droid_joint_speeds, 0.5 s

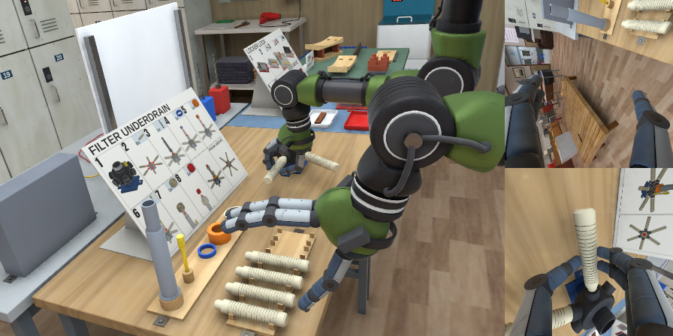R joints 20 -4 93 -6 -96 -8, 463 -373 65, 50 -19 -84, 84 -14 53, 18, tips 0 -18 144, 12 18 146, -12 18 146. L joints 1 -40 141 0 -84 -1, 356 224 246, 83 1 -56, -56 0 -83, 126, tips 0 75 145, 12 -74 147, -12 -74 147. Torso joints 754. Base. Camera 257 630 590, 24 -86 -45, -97 -22 -10

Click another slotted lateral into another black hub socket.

[0.03, 0.01, 0.00, 0.00, 0.00, -0.03, 0.97, 0.000, 0.000, 0.000, 0.000, 0.000, 0.000, 0.000, 0.000, 0.000, 0.00, 0.00, 0.00, 0.00, 0.00, 0.00, 0.00, 0.000, 0.000, 0.000, 0.000, 0.000, 0.000, 0.000, 0.000, 0.000, 0.000, 0.000, 0.000, 0.000]
